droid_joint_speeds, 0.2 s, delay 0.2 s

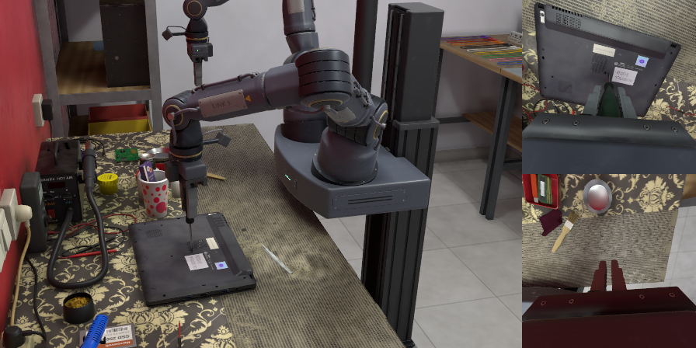R joints 0 3 -23 111 -20 60 -13, 341 -377 233, 0 0 -100, 0 -100 0, 8. L joints 46 46 59 104 -64 71 -127, 455 255 130, -1 0 -100, -22 98 0, 26. Torso joints 498. Base. Camera 588 1452 747, -22 -89 -41, -97 23 1

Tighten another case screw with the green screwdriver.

[0.00, 0.00, 0.00, 0.00, 0.00, 0.00, 0.00, 0.92, -0.18, -0.21, -0.34, 0.04, 0.22, -0.27, 1.92, 1.00, 0.001, 0.000, 0.000, 0.00]
